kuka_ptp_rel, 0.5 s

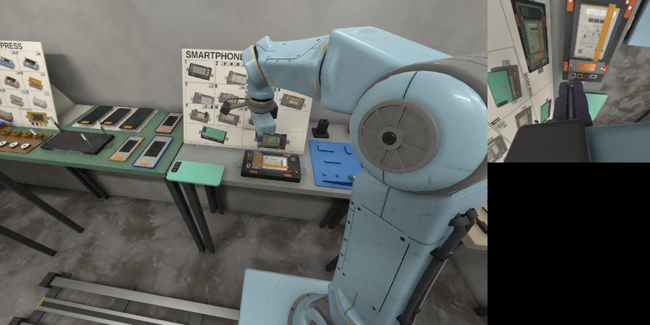R joints -26 12 3 93 -28 89 76, 452 212 99, 1 -1 -100, -95 -30 0, 7. Torso joints 258. Base. Head 8 46. Camera 19 196 427, 69 10 -72, 14 -99 0

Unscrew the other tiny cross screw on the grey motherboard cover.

PTP_REL {A1 5.32, A2 -0.43, A3 6.90, A4 0.81, A5 -1.00, A6 -1.04, A7 -53.29}
GRIP(0.0)
